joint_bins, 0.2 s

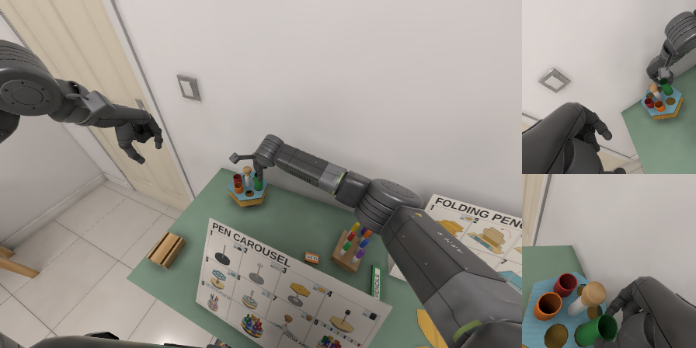R joints 68 5 -78 66 41 -64 48, 579 64 153, -3 0 -100, 96 29 -3, 17, tips 14 24 124, 15 67 125, 6 45 63, -10 42 56, -22 42 51. L joints 75 75 -47 123 83 -84 30, 400 306 402, 0 0 -100, -97 26 0, 25, tips 15 -19 124, 15 -75 125, 7 -43 74, -10 -40 66, -21 -39 59. Torso joints 396. Base. Head 5 46. Camera 72 10 689, 69 6 -72, 9 -100 0

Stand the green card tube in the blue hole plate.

130 129 129 130 129 125 127 5 128 128 128 128 128 128 128 128 128 128 128 128 128 128 128 128 128 128 128 128 128 128 67 128 128 128 128 128 128 128 128 128 128 128 128 128 128 128 128 128 128 128 128 128
